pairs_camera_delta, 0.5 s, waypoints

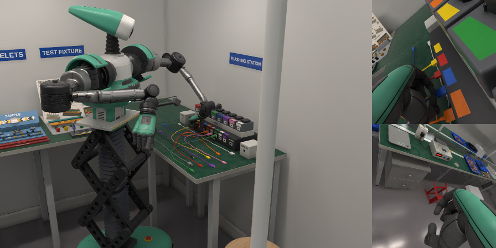R -129 104 1285, 0 95 32, -11 32 -94, 8, tips 18 30 107, 18 64 108, 6 44 74, -10 40 66, -21 39 60. L 71 46 2142, 0 92 39, 59 31 -74, 0, tips 15 -40 106, 19 -54 109, 7 -44 67, -10 -42 60, -22 -41 54. Base. Camera 763, 0 -95 -32

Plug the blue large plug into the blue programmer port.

R: position x=+1 y=+0 z=+1 rotation rx=+0.0 ry=+0.0 rz=+0.1 grip=-1 thumb thumb_x=+0 thumb_y=+0 thumb_z=+0 index index_x=+0 index_y=+0 index_z=+0 middle middle_x=+0 middle_y=+0 middle_z=+0 little little_x=+0 little_y=+0 little_z=+0 | L: position x=+9 y=-1 z=+4 rotation rx=+0.0 ry=+0.1 rz=-0.2 grip=+1 thumb thumb_x=+5 thumb_y=-18 thumb_z=-12 index index_x=+4 index_y=+18 index_z=-13 middle middle_x=+0 middle_y=-1 middle_z=-2 ring ring_x=-1 ring_y=+0 ring_z=+0 little little_x=+1 little_y=+0 little_z=-1 | base forward=+0 left=+0 turn_left=+0.0
